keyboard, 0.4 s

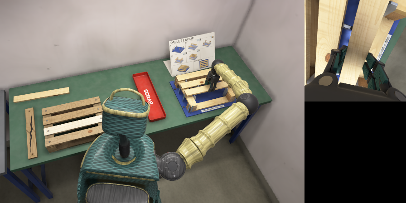R 546 1440 1203, 1 100 -1, 32 -1 -95, 54. Base. Camera 1568, 6 81 58, 100 -7 0

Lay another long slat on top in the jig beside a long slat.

> a1 f13 w1 x13
